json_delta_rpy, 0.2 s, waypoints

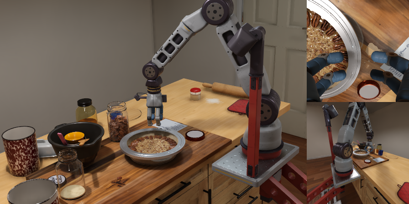R 689 181 108, 0 0 -100, 57 -82 0, 44, tips 18 -30 131, 18 30 130, -18 30 131, -18 -30 131. Base. Camera -502 1414 890, 65 -67 -37, -73 -68 -5

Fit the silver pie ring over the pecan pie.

{"arm": {"position": {"x": 0.2, "y": -16.6, "z": 41.0}, "thumb": {"thumb_x": 0.0, "thumb_y": 0.3, "thumb_z": 0.0}, "index": {"index_x": 0.0, "index_y": 0.1, "index_z": -0.1}, "middle": {"middle_x": 0.0, "middle_y": 0.1, "middle_z": -0.1}, "ring": {"ring_x": 0.0, "ring_y": -0.1, "ring_z": -0.1}}}
